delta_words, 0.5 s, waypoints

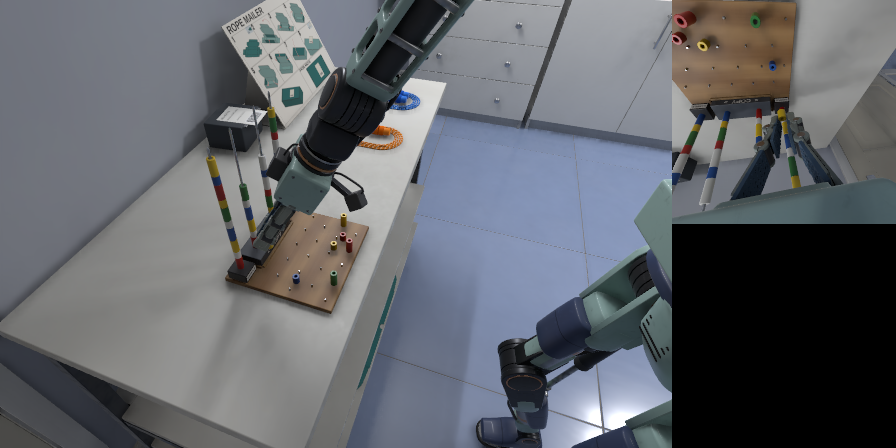R -123 474 459, -50 86 4, -10 -2 -100, 12. Camera 1379, -1 70 72, 100 1 0

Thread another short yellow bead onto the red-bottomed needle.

R left 1 up 116 away 22 cw 9 close 2
